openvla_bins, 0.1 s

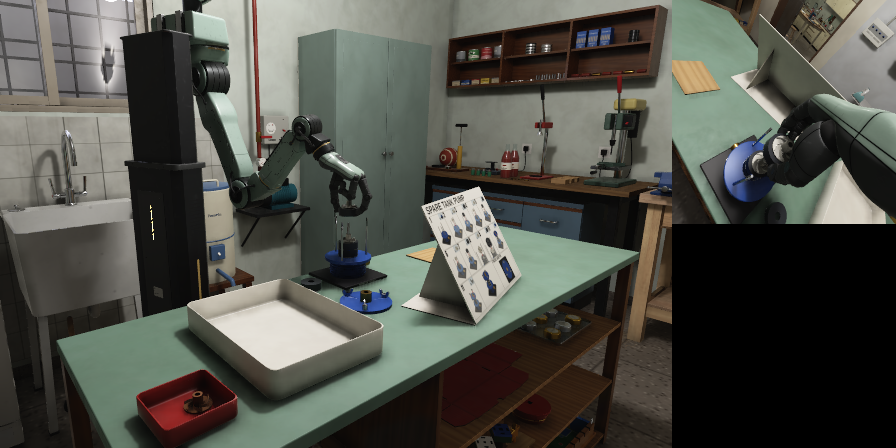R 38 -48 1312, 1 98 22, 92 8 -39, 51, tips 20 20 149, 31 90 150, 8 91 150, -13 52 68. Base. Camera 457, 0 -98 -22

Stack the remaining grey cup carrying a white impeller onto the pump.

128 136 130 128 128 128 81 128 128 128 128 128 128 128 128 128 128 128 128 128 128 128
